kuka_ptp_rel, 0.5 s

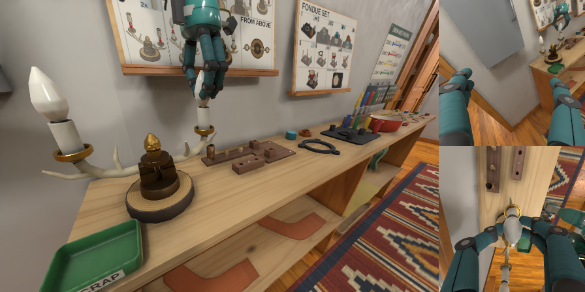R joints 122 58 -108 94 -61 74 39, 484 -171 1050, 0 0 -100, -98 -18 0, 23, tips 0 -21 145, 12 20 146, -12 20 146. L joints -4 31 99 133 -58 104 -131, 169 443 1155, 88 -43 -20, -47 -78 -41, 126, tips 0 75 145, 12 -74 147, -12 -74 147. Torso joints 482. Base. Head -29 25. Camera 189 -45 1071, 79 -45 -42, -49 -87 0

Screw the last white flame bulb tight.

R: PTP_REL {A1 5.68, A2 -1.82, A3 -8.65, A4 0.28, A5 5.03, A6 -4.67, A7 53.36}
R: GRIP(8.4)
L: PTP_REL {A1 0.01, A2 0.03, A3 0.06, A4 -0.07, A5 0.05, A6 -0.01, A7 -0.02}
